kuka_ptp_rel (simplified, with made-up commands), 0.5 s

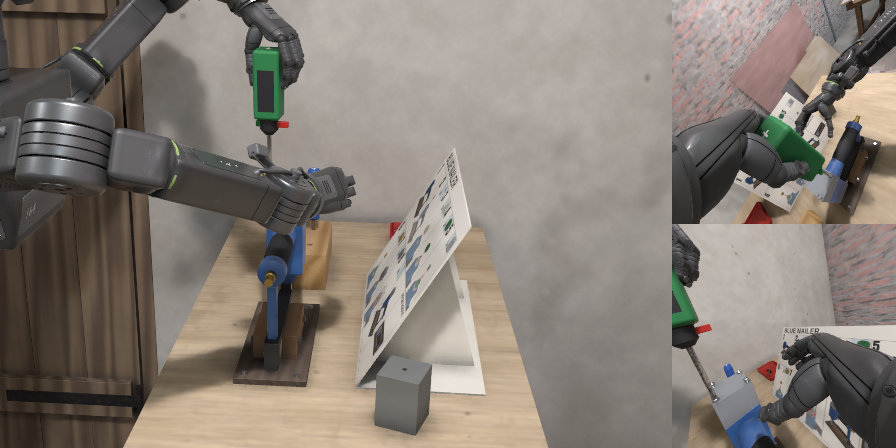R joints 113 38 -128 94 34 28 126, 547 -12 1065, -31 83 -47, 85 46 25, 68, tips 13 -1 104, 18 80 105, 4 80 105, -10 80 102, -24 81 89. L joints 142 36 -107 103 112 -66 41, 472 63 1218, -2 -5 -100, -90 44 0, 34, tips 23 -17 104, 15 -65 105, 4 -62 105, -10 -57 102, -23 -61 92. Torso joints 679. Base. Camera 661 -1250 1463, -6 94 -34, 100 7 2

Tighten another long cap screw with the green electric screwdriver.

R: PTP_REL {A1 0.06, A2 0.11, A3 0.04, A4 0.25, A5 0.01, A6 -0.16, A7 -0.08}
R: GRIP(68.5)
L: PTP_REL {A1 4.30, A2 -3.21, A3 -3.15, A4 0.82, A5 -2.55, A6 -2.70, A7 14.25}
L: GRIP(20.4)
L: SET_thumb({thumb_x -1.8, thumb_y 0.8, thumb_z -0.3})
L: SET_middle({middle_x 1.5, middle_y 0.3, middle_z 0.1})
L: SET_ring({ring_x -0.3, ring_y -1.0, ring_z -0.4})
